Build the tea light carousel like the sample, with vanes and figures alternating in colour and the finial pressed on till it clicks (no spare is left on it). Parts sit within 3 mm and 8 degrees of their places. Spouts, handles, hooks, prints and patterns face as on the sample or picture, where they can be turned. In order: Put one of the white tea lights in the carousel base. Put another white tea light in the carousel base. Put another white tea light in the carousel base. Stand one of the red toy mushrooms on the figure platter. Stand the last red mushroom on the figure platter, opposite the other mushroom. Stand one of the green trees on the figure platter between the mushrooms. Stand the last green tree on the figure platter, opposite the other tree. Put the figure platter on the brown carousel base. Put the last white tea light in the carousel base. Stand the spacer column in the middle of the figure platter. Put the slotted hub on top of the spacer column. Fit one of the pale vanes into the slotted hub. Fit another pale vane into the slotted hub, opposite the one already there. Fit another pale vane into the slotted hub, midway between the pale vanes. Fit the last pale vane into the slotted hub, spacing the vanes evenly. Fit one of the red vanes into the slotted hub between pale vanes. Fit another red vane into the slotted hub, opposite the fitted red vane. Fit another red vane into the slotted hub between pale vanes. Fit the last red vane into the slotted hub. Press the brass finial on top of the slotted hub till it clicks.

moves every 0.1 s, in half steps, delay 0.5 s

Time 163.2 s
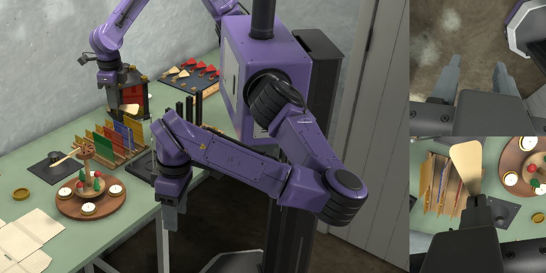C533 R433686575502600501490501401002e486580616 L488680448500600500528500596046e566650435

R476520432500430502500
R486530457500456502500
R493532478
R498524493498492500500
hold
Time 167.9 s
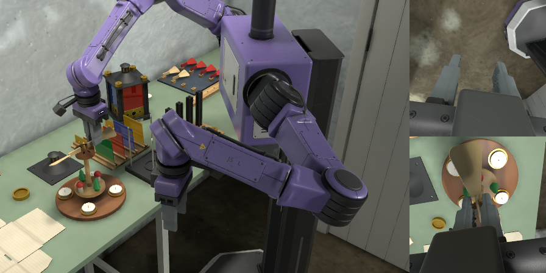C533 R424698546501600501579500439013e467602604 L488680448500600500528500596046e566650435

R529480572500572500500
R537494590500590500503
R540504601500600500500
R543508606500606500500e559444526
R543510606500606500500e561448518
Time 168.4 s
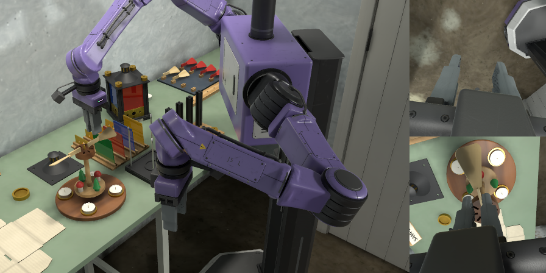C533 R425689549501600501574500433013e469597607 L488680448500600500528500596046e566650435

R543510606500608498500
R543512606500608498500
R543512606502608499500
R541512606502606499500
R541510606502606500500e554474499
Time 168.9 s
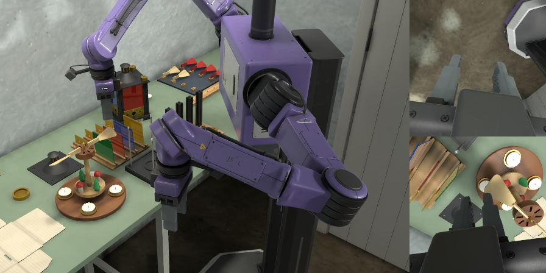C533 R432688567501600500519500402016e479586614 L488680448500600500528500596046e566650435

R541510606500606500500e550478498
R541510606502606500500
R541510606502606499500
R539512607502606499500
R536512608500606500500
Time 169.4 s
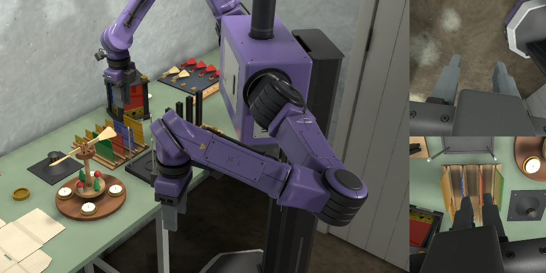C533 R440690589501600499446500416016e491577618 L488680448500600500528500596046e566650435

R536512608500606500500
R534510608500606500500e512496495
R534510608502606499500
R532510607502608499500
R532512607502608499500
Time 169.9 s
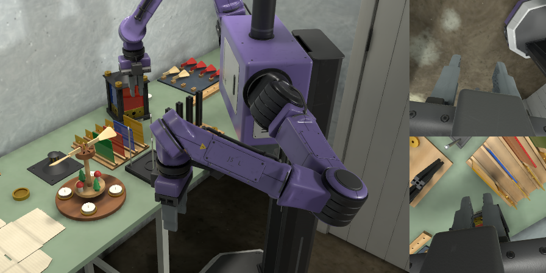C533 R448693613500600498401500483016e501573618 L488680448500600500528500596046e566650435

R532512609502606499500
R529512611502606499500
R529512613500606498500
R527510612500606500500e463516517
R525510612502606500500e457518522
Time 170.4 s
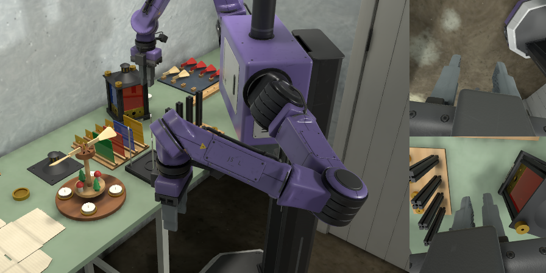C533 R454695635499600498417500556016e501572619 L488680448500600500528500596046e566650435

R525510612502606499500e453522523
R523512611502606499500e450524533
R523512613500606498500e449530538
R523512613500606498500
R523512613500606498500
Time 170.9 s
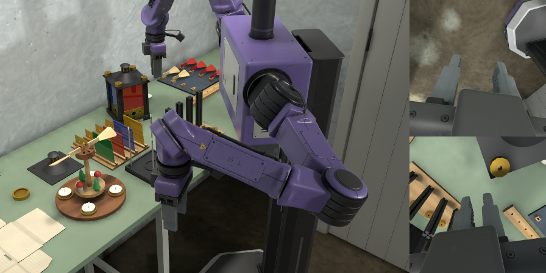C533 R459697655499600498471501596016e497574622 L488680448500600500528500596046e566650435

R521512613502606499500
R520512615502606500500
R519512612502606500500
R521514613500606500500e457552561
R521520613500606500500
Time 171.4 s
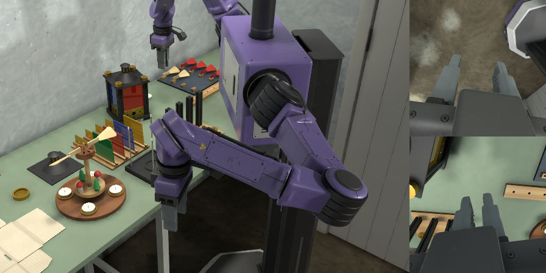C533 R464699678499600499545501590016e487579629 L488680448500600500528500596046e566650435

R521526613500606500500
R519536610502604500500
R520548606502602499500
R517568601502596500500
R515586593500588500500
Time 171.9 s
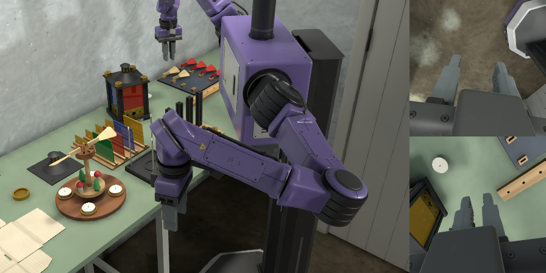C533 R467702701499600500594501535016e478587640 L488680448500600500528500596046e566650435

R512602573500570500500e493594577
R507608551500550500500e496592565
R505594528502528500500
R501570511
R500540502
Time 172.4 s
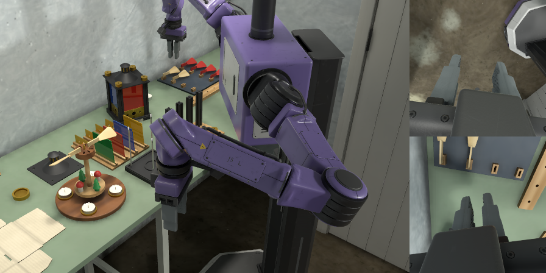C533 R471711723500600500594500465016e472601656 L488680448500600500528500596046e566650435

hold
hold
hold
hold
R500510498
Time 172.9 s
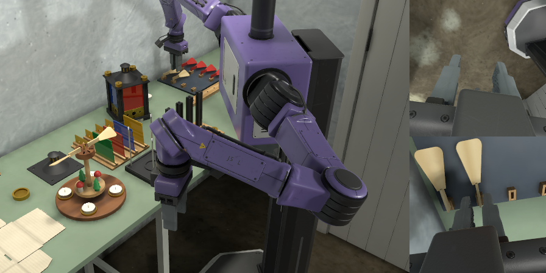C533 R472730731500600500580500440016e471618669 L487680448500600500528500596046e566650435

R500520498500502500500
R500532498
R500538500
R500534500
R500524500
R500512500
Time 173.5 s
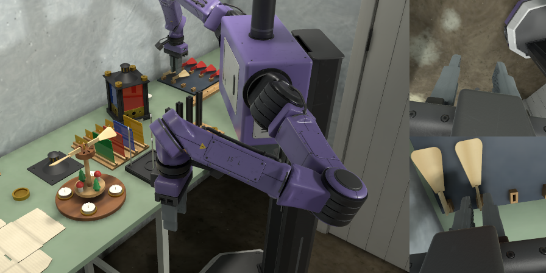C533 R472732731500600500580500440016e471619669 L488680448500600500528500596046e566650435

R502506500500500500484
hold
R500500500
hold
R500498500
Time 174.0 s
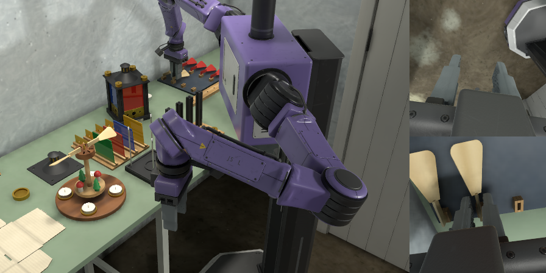C533 R472738731500600500579500439016e472623672 L488680448500600500528500596046e566650435

R500488500
R500470500
R500444498
R499420498500498500500
R496388491500494500500e495430455
R494364484500488500500e495418441
R491348471500480500500e499408425
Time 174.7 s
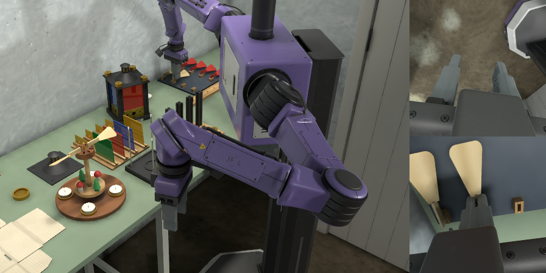C533 R472738731500600500579500439002e472623671 L488680448500600500528500596046e566650435

R484344457498470500500e505406415
R479352439498458500500e510408405
R474366423499446498500
R468386407500436498500
R463406395500428498500
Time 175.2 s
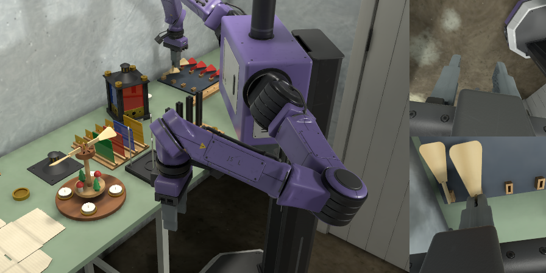C533 R471721730500600501581501441002e471612665 L488680448500600500528500596046e566650435

R459426386498420500500
R457444379498416500500
R455462377498412500500e534460399
R456476375499410498500e534470401
R454488373499410498500e534476410
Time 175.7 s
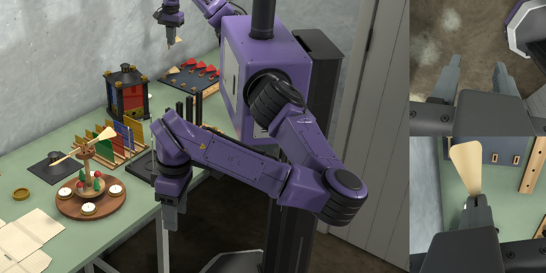C533 R467690716500600501596501472002e475591641 L488680448500600500528500596046e566650435

R455496371498410500500e538480417
R455502371498408500500
R455504371500408500500
R457506371500408500500
R457506369500408500500
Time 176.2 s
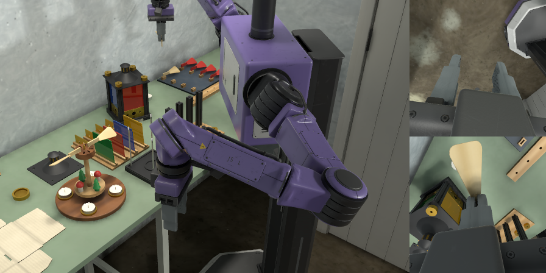C533 R459681694499600501597501524002e481583624 L488680448500600500528500596046e566650435

R459506370498408500500
R460506368498408500500e549486471
R462506368498410500500e549480494
R464506367498410500500e546478508
R464504367498410500500e537480518
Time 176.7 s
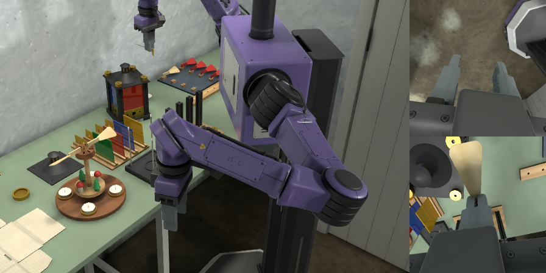C533 R451680668499600501564500577002e489580609 L488680448500600500528500596046e566650435

R465504365498408501500e528484522
R466504365498408501500e516490519
R469504364498408501500e504492524
R469504364498408501500e495496519
R471504363498408501500
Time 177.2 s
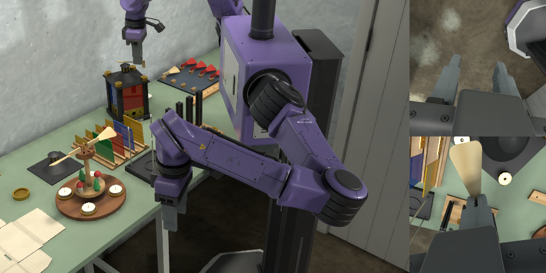C533 R443681642499600501507499600002e499577603 L488680448500600500528500596046e566650435

R473506363498408500500e476506512
R473504363498410500500e467510514
R475504364498410500500e461514508
R477504364498410501500e460518496
R479504365498410501500e456522485
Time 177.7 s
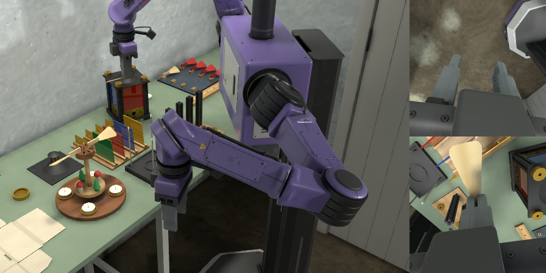C533 R437682615499600500446499584002e503574606 L488680448500600500528500596046e566650435

R480504363498410500500e454528478
R480504363498410500500e446534484
R479504365498410500500e439542488
R479504366496412499500e439546482
R481504367496412499500e442554471
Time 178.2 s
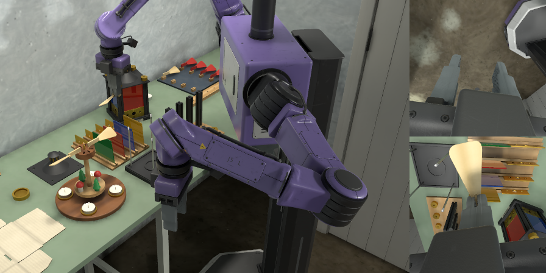C533 R433683588500600500407500536002e496576607 L488680448500600500528500596046e566650435

R480506369498412501500
R481510371498414501500e444568459
R485518389498426501500e444572467
R487526412498442500500e448570476
R491534446498464500500e460556488
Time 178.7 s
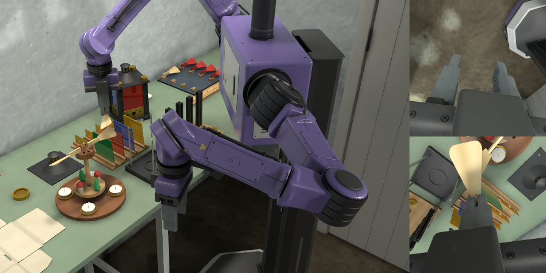C533 R429684561501600499404501473002e486584603 L488680448500600500528500596046e566650435

R494534474e470538494
R498526491500492502500e484520500
hold
hold
hold
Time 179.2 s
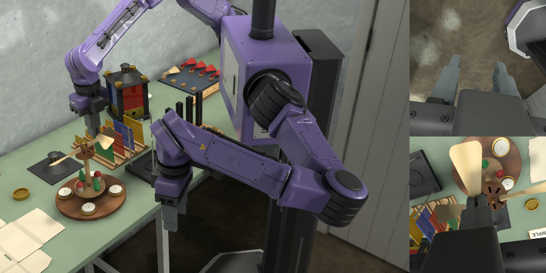C533 R426687535502600499435501424002e473600595 L488680447500600500528500596046e566650435

hold
hold
R500504500
R500508500
R500512500
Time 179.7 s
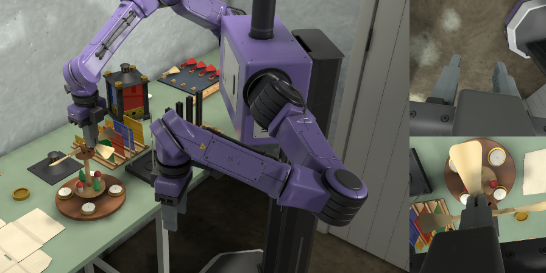C533 R426691533501600499439500420002e471602595 L488680448500600500528500596046e566650435

R498514500498502500500
R500514500
R500514502
R500514502
R500514500
R500514500
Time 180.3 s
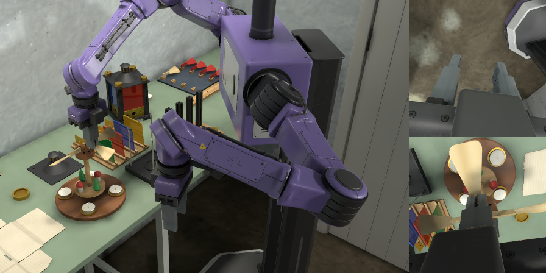C533 R425692533501600499439500420002e471602595 L488680448500600500528500596046e566650435

R500514500
R500516500
R500516500
R500518500
R500518500
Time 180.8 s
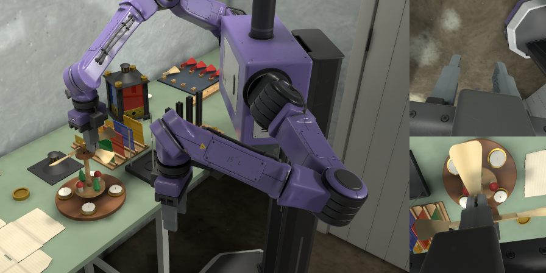C533 R425695533502600498439500421002e470604594 L488680448500600500528500596046e566650435

R500520500
R500518500
R500516500
R500500500
hold
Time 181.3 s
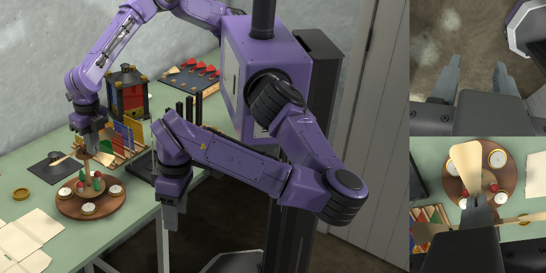C533 R425698533501600498439499421002e470605594 L488680448500600500528500596046e566650435

hold
hold
hold
hold
R500498500
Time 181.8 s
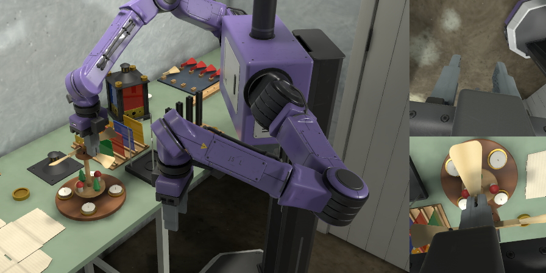C533 R425699533501600498439499421002e469605593 L488680448500600500528500596046e566650435

R500496500
hold
R500496500500500500511
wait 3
R500498502
R500486502
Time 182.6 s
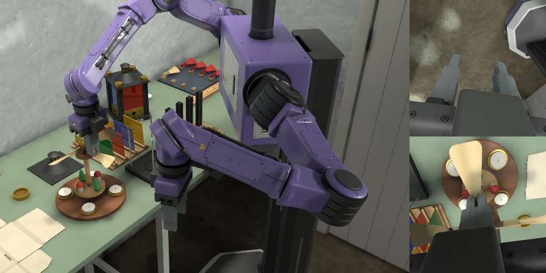C533 R425698533502600498439500421007e469605594 L488680448500600500528500596046e566650435

R500472502
R501454502
R504444509500506500500
R507448529500520500500
R513460555502536499500
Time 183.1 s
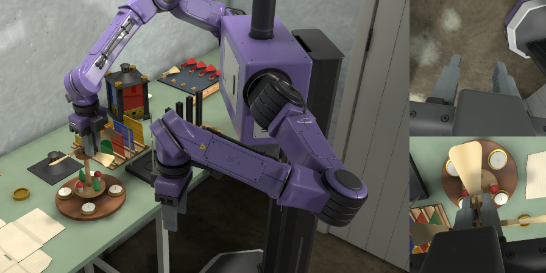C533 R425698533502600498439500421013e469605594 L488680448500600500528500596046e566650435

R517478587502556499500
R522490609502570499503
R524502624500580498500
R527506629500584498500
R529508629501586496500
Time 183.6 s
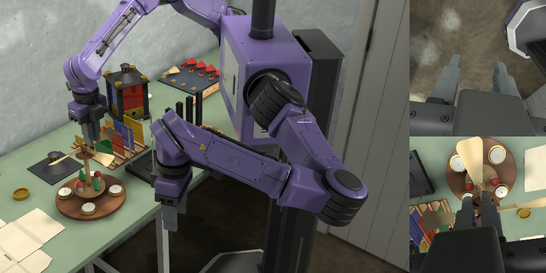C533 R426689535501600498434500425013e471600596 L488680447500600500528500596046e566650435

R529508629501586496500
R529508629501586496500
R527508629502586499500
R526508631502586499500
R526508631501586496500
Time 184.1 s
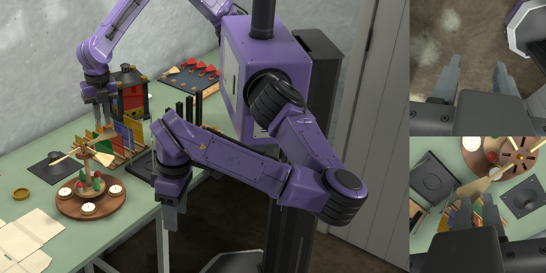C533 R430688558501600498406500466016e478588607 L488680448500600500528500596046e566650435

R527510629501586496500
R527510629501584496500
R527510629500584498500
R527508629500586498500e530484520
R527508629500586498500e526488519
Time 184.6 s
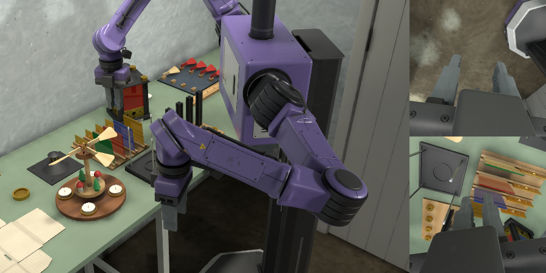C533 R435689587501600497405502532016e489578617 L488680448500600500528500596046e566650435

R527508629500586498500e520490518
R527508629499584498500e515494522
R525508628498584500500e511496523
R525508628500584500500e504500524
R526510631500586500500
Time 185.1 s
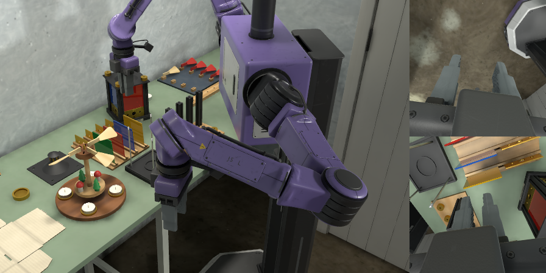C533 R440691613501600496440504580016e495574623 L488680448500600500528500596046e566650435

R526508631500586498500
R526508631500586498500
R524508630500586498500
R524510630500584500500
R524510630500584500500
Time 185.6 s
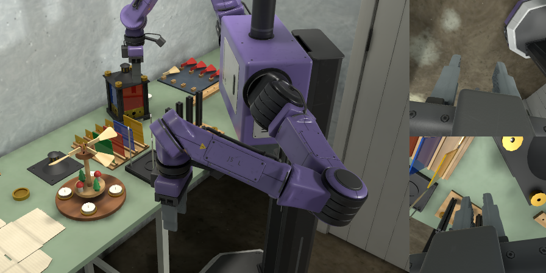C533 R445693639499600494496506600016e497574629 L488680448500600500528500596046e566650435

R524508632500584500500
R526508633500586500500
R526508633500586500500
R526510633502586500500
R524512632501584502500
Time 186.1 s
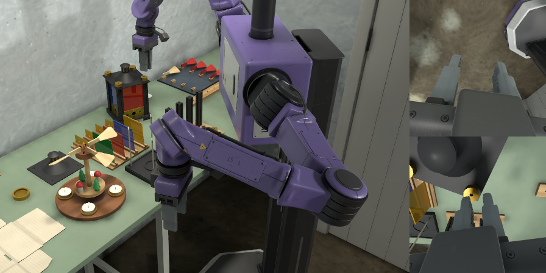C533 R449695663496600494549507587016e496575635 L488680448500600500528500596046e566650435

R524516632501584502500
R524522630501584502500
R526528631500584500500
R525536628500584500500
R525548626502582500500
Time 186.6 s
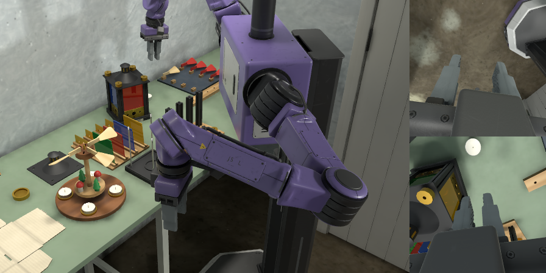C533 R454697689493600496590508543016e491579644 L488680448500600500528500596046e566650435

R522562623501578502500
R523582613503572503500
R520598600501564502500
R514612576502548500500
R509612552502532500500
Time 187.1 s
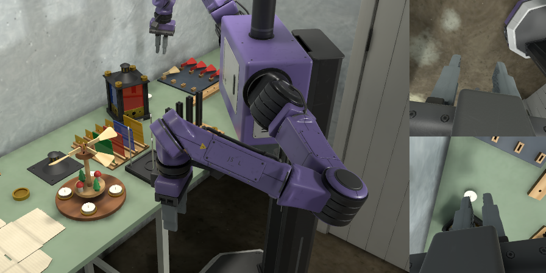C533 R458702715492600500599508485016e485588656 L488680448500600500528500596046e566650435

R503594528502518500500
R501568513
R497538503
hold
hold
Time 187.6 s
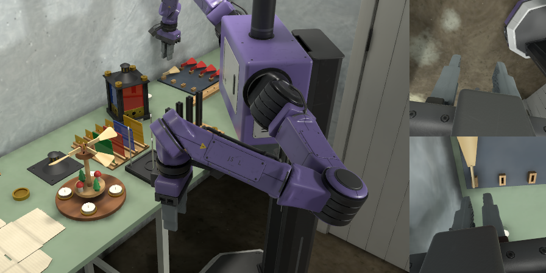C533 R462722737493600505581509442016e480610674 L488680448500600500528500596046e566650435

hold
hold
R495508503
R492518506
R492532506
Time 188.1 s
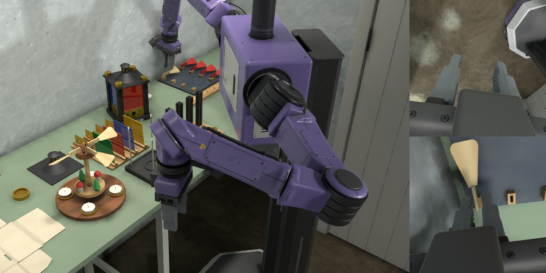C533 R462731739493600506578509439016e480617677 L488680448500600500528500596046e566650435

R495540505
R497538503
R500526502
hold
R500504498502500500484
hold
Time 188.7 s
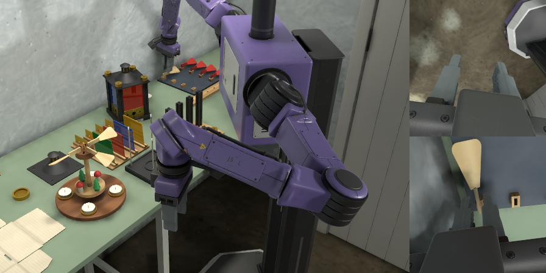C533 R461734739493600506579509439016e480620678 L488680448500600500528500596046e566650435

R500500500
hold
R500498500
R502490500
R502476499e496482491
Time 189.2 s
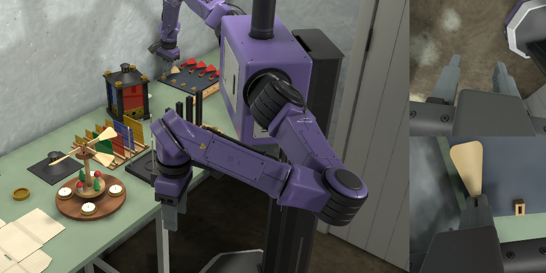C533 R461738740492600506579510439003e480623680 L488680448500600500528500596046e566650435

R502456499e496468484
R501434494e492454475
R498404483500498500500
R498380468498494500500
R494368443498488500500
R495368416499482498500
R492382388499476498500
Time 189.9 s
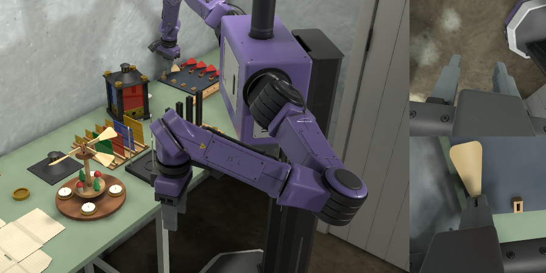C533 R461734739492599506579510439002e479619678 L488680448500600500528500596046e566650435

R490402369499470498500
R488424352499468498500
R488444344497466497500
R490460338497464495500
R488472336497462495500
